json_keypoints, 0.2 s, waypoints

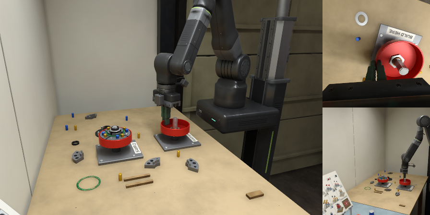R 413 98 67, 0 0 -100, -36 93 0, 3. Base. Camera 691 882 395, -30 -90 -31, -95 31 1
{"arm": {"points": [412.1, 98.1, 186.9, 416.7, 87.5, 66.9, 408.4, 109.1, 66.9]}, "base": [0.0, 0.0, 0.000]}

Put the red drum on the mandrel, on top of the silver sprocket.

{"arm": {"points": [412.1, 98.3, 187.3, 419.3, 80.6, 67.3, 405.6, 116.2, 67.3]}, "base": [0.1, -0.1, 0.001]}
